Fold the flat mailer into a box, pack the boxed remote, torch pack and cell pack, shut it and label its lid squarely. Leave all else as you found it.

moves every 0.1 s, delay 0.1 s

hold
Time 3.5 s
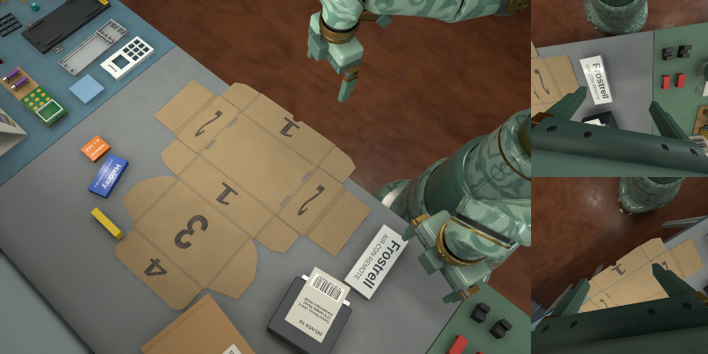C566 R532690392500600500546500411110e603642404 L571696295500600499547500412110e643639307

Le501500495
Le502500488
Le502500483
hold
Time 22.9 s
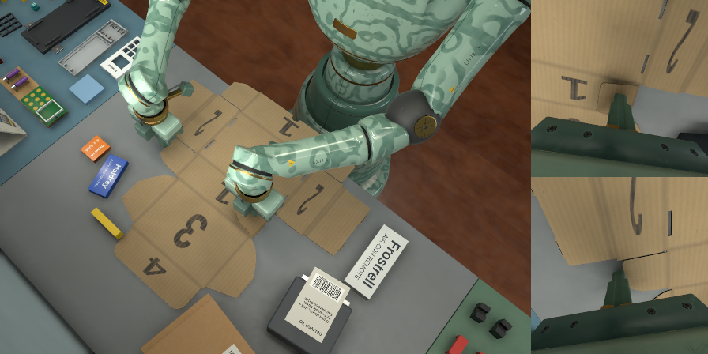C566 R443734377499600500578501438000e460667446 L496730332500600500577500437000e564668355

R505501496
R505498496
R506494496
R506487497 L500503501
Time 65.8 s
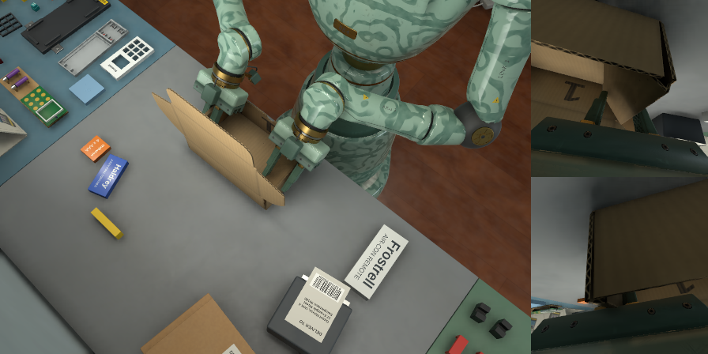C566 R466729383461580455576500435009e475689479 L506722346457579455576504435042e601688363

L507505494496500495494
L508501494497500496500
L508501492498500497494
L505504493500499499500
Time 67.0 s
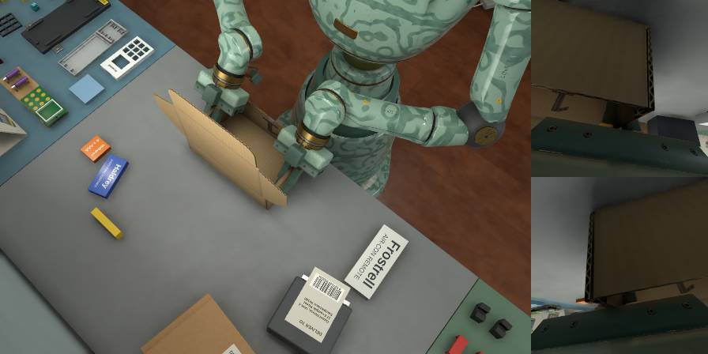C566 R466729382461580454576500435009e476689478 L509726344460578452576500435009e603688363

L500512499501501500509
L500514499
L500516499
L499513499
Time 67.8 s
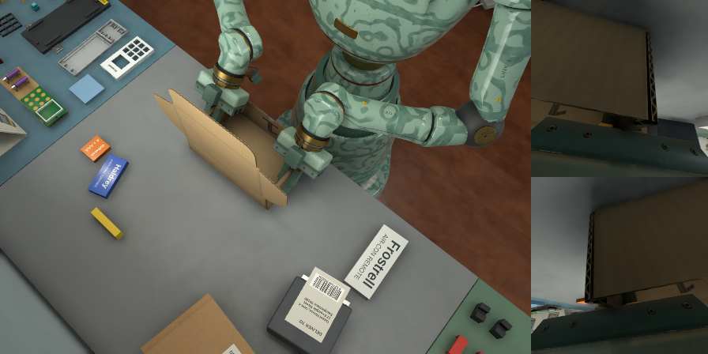C566 R466729382461580454576500435009e476689478 L509728344461579453577500436010e603689364

hold
L499512499
L499515499
hold
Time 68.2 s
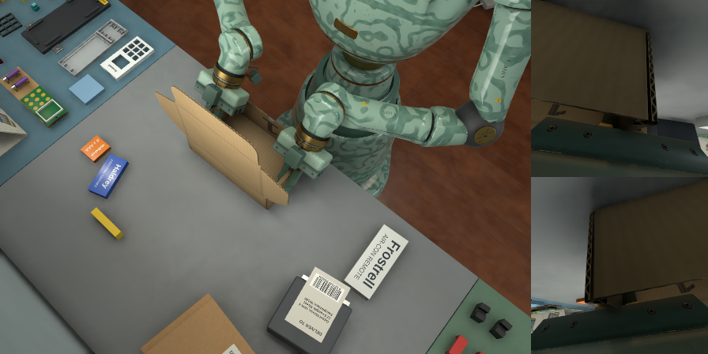C566 R466729383461580454576500435009e476689478 L509728344461579453576500436009e603689364

L499516499
hold
hold
hold
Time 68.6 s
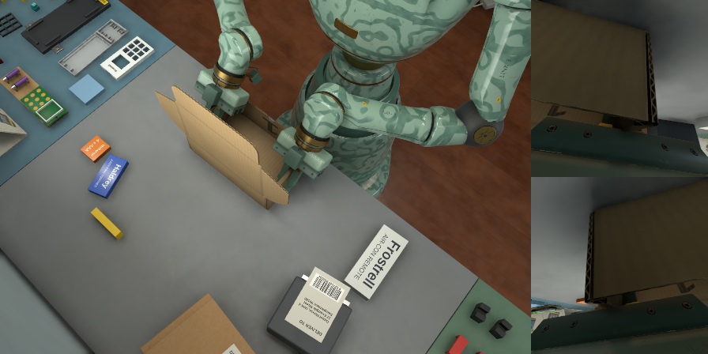C566 R466729383461580454576500435009e476689478 L509728344461580454576500436010e602689364

hold
R497498501498500501515 L499502498499501501515
R497489501 L499488499e503497495
R500475503501500499500 L500472500500501500500
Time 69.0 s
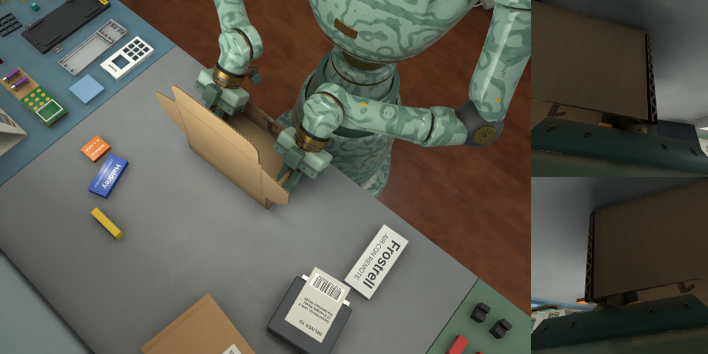C566 R466729383461580455576500435023e476689478 L510729344462581455576500435024e602689364

R504463506504500496500 L503461504504501498500
R506459507506500494500 L505458507506501495500
R503462508507498494511e500499486 L508461504507501494516
R492475518507489497500 L521473493507504493500e503496493
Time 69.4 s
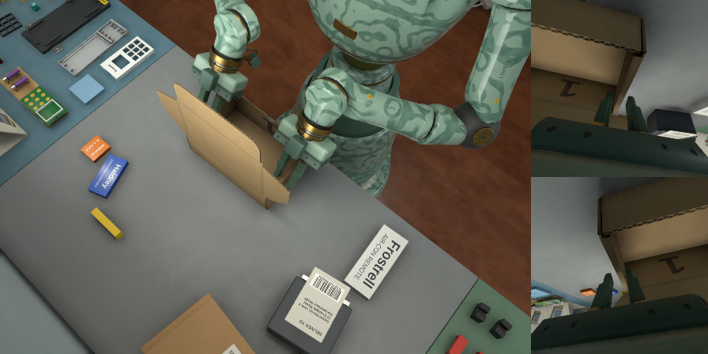C566 R467714385466585459576500435034e476689475 L511713346465585460576500434038e598688364

R480488529506478500511 L536487480507506493517e524491482
R473495536506473501500 L543496472507508493500
R471497537506472500510 L543501468507509493518
R470498533506472500500 L540506464507509493500
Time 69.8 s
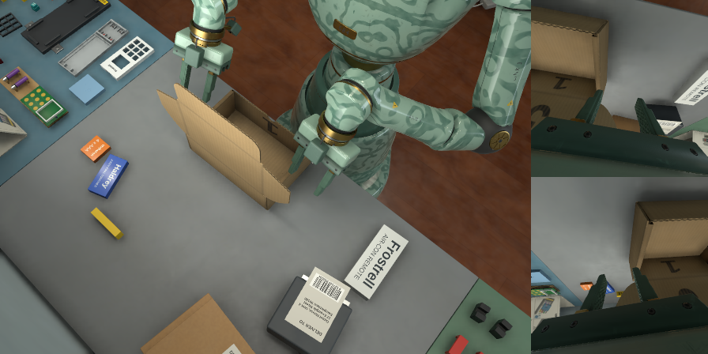C566 R460709395476588459590504456046e465682486 L523707339470590470571500429058e606685358

R469499529505471501511 L535508465506508493500
R467500522505472501500e482472523 L521505477504505496500
R465501517506472501511e486479511 L508502491502502498500
R463502511506472501500
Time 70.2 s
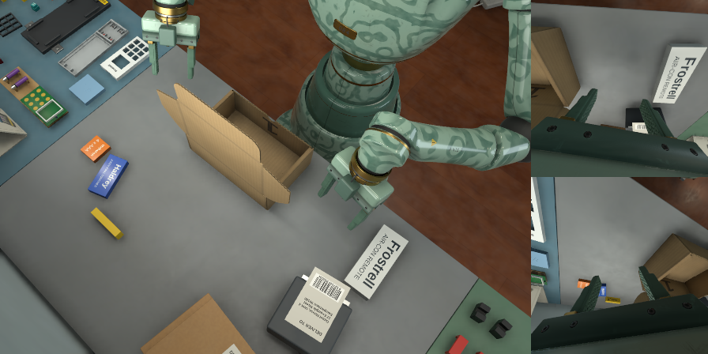C566 R448708407493591460600506496067e455669501 L536710326475595480562501422076e618678351

R462503506505472501511
R460504499505472501500 L500500501
R459505495506472501510
R459505493506472502500
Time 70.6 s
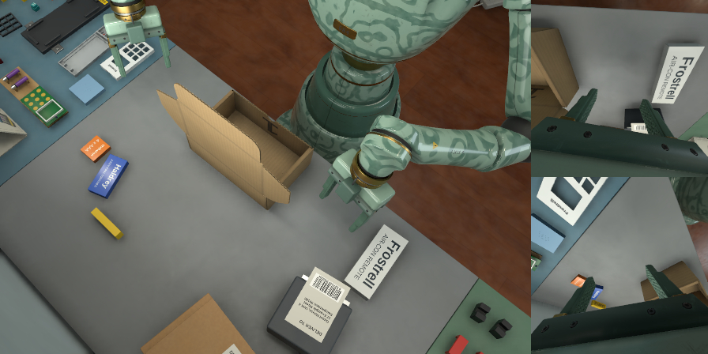C566 R432709410507594467593505536089e450663497 L537710326476595481562500422076e618678351

R458505492505472502511
R457505492505471502500
R460505492505473502500
R476503495504483502500
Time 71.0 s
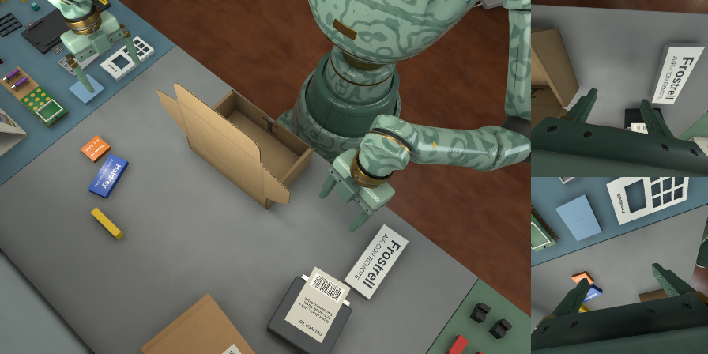C566 R412712407519596481567501574110e445659472 L537710326476595481562500422076e618678351

hold
R499501501
hold
hold
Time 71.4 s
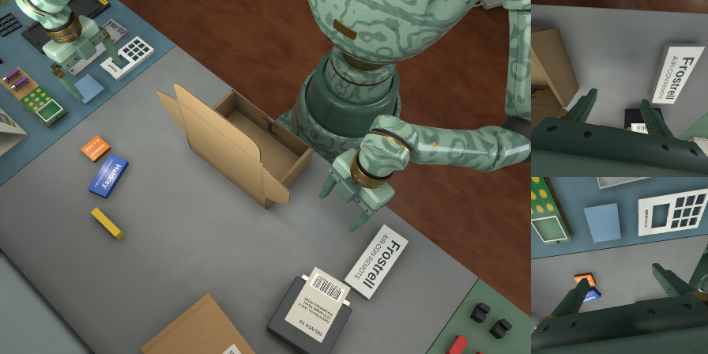C566 R408712406520597485560500580110e445658468 L537710326476595481562500422076e618678351

hold
hold
R501499501
R501498502 L501499500
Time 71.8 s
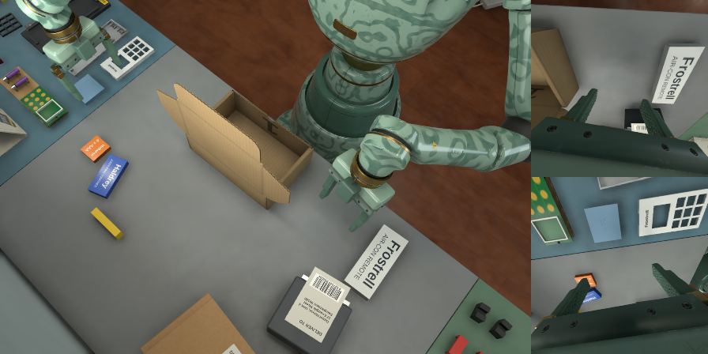C566 R408712406519597485560500580110e445658468 L537710326476595481562500422076e618678351

hold
hold
L501500501
hold
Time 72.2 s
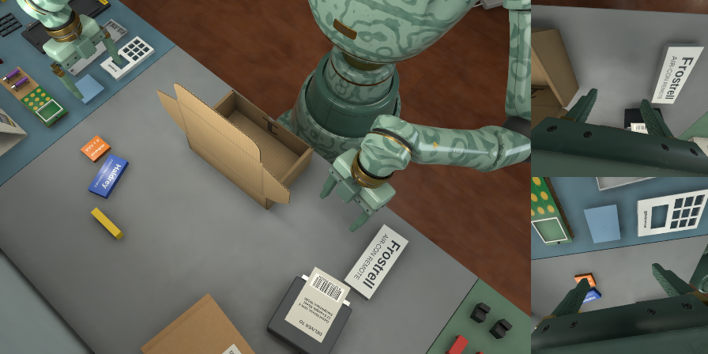C566 R408712406519597485560500580110e445658469 L537710326476595481562500422076e618678351

R501500500 B501500503
B506500511
B512500523
B517501534
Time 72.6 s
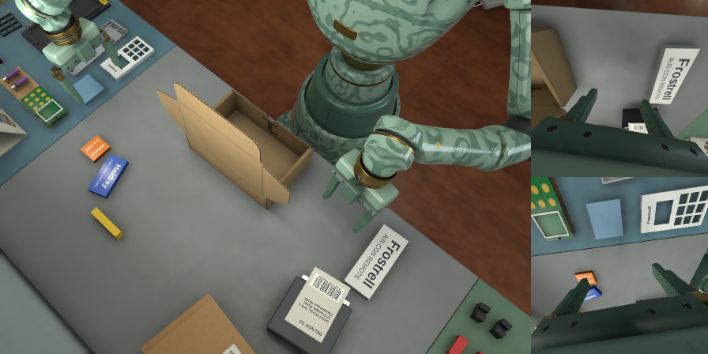C566 R408712402519597485558501581110e444658466 L539709324476595480564500423076e619678351

B521501542
B523501546
B524501547
B522501544
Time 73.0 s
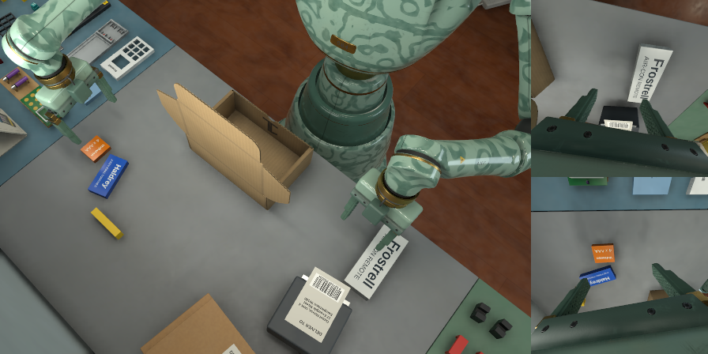C566 R410712375521597488548500588110e438658446 L549710314478595478573500431076e625678351

B519500537
B514500528
B508500517
hold
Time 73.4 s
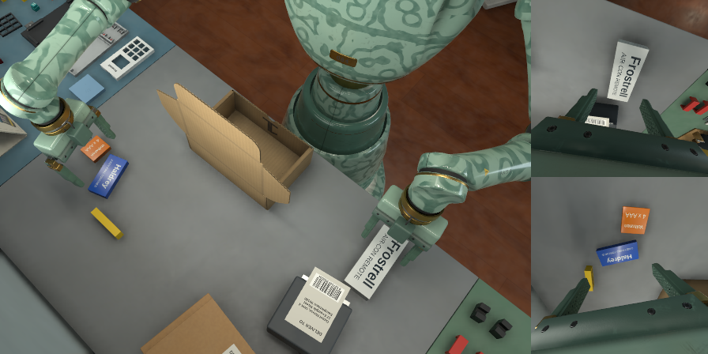C566 R414712354522597491539500592110e435658425 L558710307481595476579500439076e631678351

hold
hold
hold
hold
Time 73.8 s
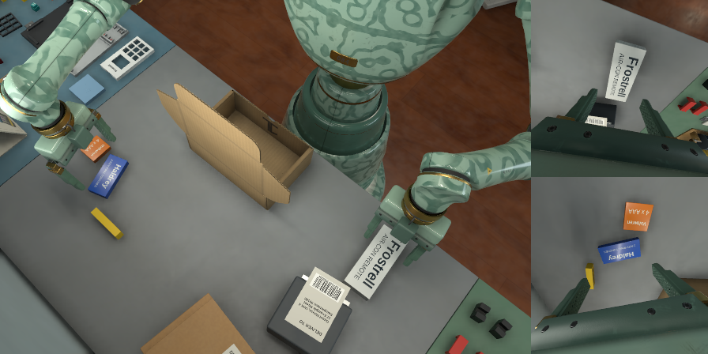C566 R414712354522597490538500592110e435658423 L559710307481595476579500439076e632678352

hold
hold
R501516502 L499517498500501500500
R501532503 L498534496
R501542504 L497543496500501500500
